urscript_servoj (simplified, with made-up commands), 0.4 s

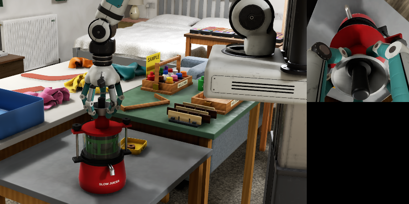R joints -1 30 124 0 25 40, 483 9 252, 1 0 -100, 77 -63 0, 53, tips 0 -31 146, 33 -10 146, 21 30 147, -21 30 146, -30 -9 147. Torso joints 839. Base. Camera 100 1291 712, 16 -94 -31, -98 -18 3
servoj([-0.0192, 0.5266, 2.1698, 0.0033, 0.4377, 0.7037])
rq_move(169)
set_thumb([0.000, -0.031, 0.146])
set_index([0.033, -0.010, 0.146])
set_middle([0.021, 0.030, 0.147])
set_ring([-0.021, 0.030, 0.146])
set_little([-0.030, -0.009, 0.147])
set_torso([0.839])
set_base([0.000, 0.000, 0.0000])

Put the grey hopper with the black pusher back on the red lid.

servoj([-0.0200, 0.5221, 2.1734, 0.0053, 0.4387, 0.7026])
rq_move(126)
set_thumb([0.000, -0.047, 0.147])
set_index([0.047, -0.015, 0.147])
set_middle([0.029, 0.041, 0.147])
set_ring([-0.030, 0.041, 0.147])
set_little([-0.044, -0.014, 0.147])
set_base([0.000, 0.000, 0.0001])
